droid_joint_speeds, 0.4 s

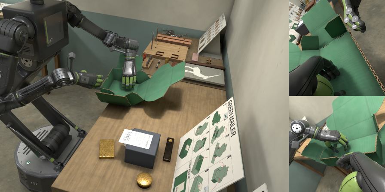R joints -7 30 -10 135 67 -61 53, 316 -43 911, -23 91 -34, 96 17 -20, 80, tips 16 1 124, 21 95 125, 4 96 125, -12 97 122, -28 98 106. L joints 51 26 -52 94 69 -78 -25, 473 49 840, -2 8 -100, -25 97 8, 36, tips 15 -22 124, 21 -73 125, 4 -72 125, -12 -73 121, -27 -75 109. Torso joints 381. Base. Camera 776 -1059 1507, -14 83 -54, 97 23 10

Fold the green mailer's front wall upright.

[1.07, 0.17, -0.40, 0.10, -0.03, -0.95, 0.51, 0.30, -0.002, 0.017, 0.001, 0.000, -0.011, 0.001, 0.000, -0.004, 0.000, 0.000, -0.011, 0.000, 0.000, -0.011, 0.002, 0.00, 0.00, 0.00, 0.00, 0.00, 0.00, 0.00, 0.59, 0.000, 0.000, 0.000, 0.001, 0.004, 0.004, 0.000, 0.000, 0.000, 0.000, 0.000, 0.000, 0.000, 0.000, 0.000, 0.000, 0.000, 0.000, 0.000]
